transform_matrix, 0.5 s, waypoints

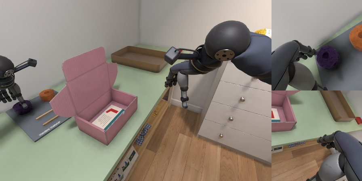R 455 -240 1006, 0 0 -100, 100 0 0, 96, tips 15 -12 123, 21 106 124, 4 106 125, -13 107 122, -28 104 102. L 702 373 895, -1 0 -100, -69 -73 1, 93, tips 15 8 124, 20 -98 126, 4 -101 125, -13 -102 121, -28 -99 105. Base. Head -14 35. Camera 136 -21 1270, 80 -20 -57, -24 -97 0
right matrix: 0.002 1.000 0.000 0.455 1.000 -0.002 0.000 -0.240 0.000 0.000 -1.000 1.006; gripper: 0.096; thumb: 0.015 -0.012 0.123; index: 0.021 0.106 0.124; middle: 0.004 0.106 0.125; ring: -0.013 0.107 0.122; little: -0.028 0.104 0.102
left matrix: 0.728 -0.685 -0.008 0.702 -0.685 -0.728 0.000 0.373 -0.006 0.006 -1.000 0.895; gripper: 0.093; thumb: 0.015 0.008 0.124; index: 0.020 -0.098 0.126; middle: 0.004 -0.101 0.125; ring: -0.013 -0.102 0.121; little: -0.028 -0.099 0.105
base: 0.000 0.000 0.000
head: -0.245 0.607

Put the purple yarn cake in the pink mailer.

right matrix: 0.002 1.000 -0.001 0.456 1.000 -0.002 0.000 -0.240 0.000 -0.001 -1.000 1.006
left matrix: 0.728 -0.685 0.003 0.747 -0.685 -0.728 0.001 0.393 0.001 -0.002 -1.000 0.884; gripper: 0.092; thumb: 0.015 0.007 0.124; index: 0.021 -0.103 0.125; ring: -0.013 -0.102 0.122; little: -0.028 -0.101 0.105
